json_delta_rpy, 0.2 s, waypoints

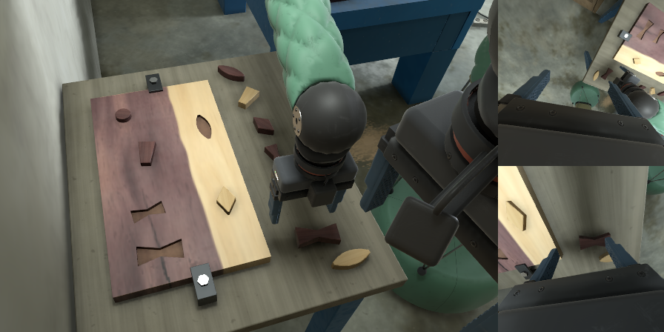R 770 58 74, 1 0 -100, -97 23 -1, 86. L 840 267 355, 0 0 -100, 0 -100 0, 110. Camera 1041 330 653, -32 -53 -79, -89 46 5

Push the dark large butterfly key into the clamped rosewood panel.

{"right": {"position": {"x": -18.3, "y": 19.7, "z": -7.0}, "rotation": {"roll": -0.2, "pitch": 0.3, "yaw": -5.1}}, "left": {"position": {"x": -0.1, "y": 0.1, "z": 0.0}, "rotation": {"roll": 0.0, "pitch": -0.1, "yaw": 0.0}}}
